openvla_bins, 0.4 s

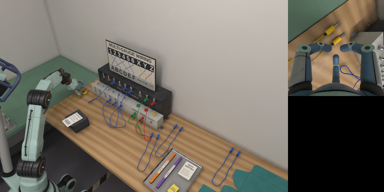R -493 -44 1816, 35 40 85, 93 -5 -36, 24, tips 0 -21 133, 17 10 133, -17 10 132. Base. Camera 1186, -3 -76 -65

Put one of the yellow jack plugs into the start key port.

139 131 149 127 103 107 43 128 128 128 128 128 128 128 128 128 128 128 128
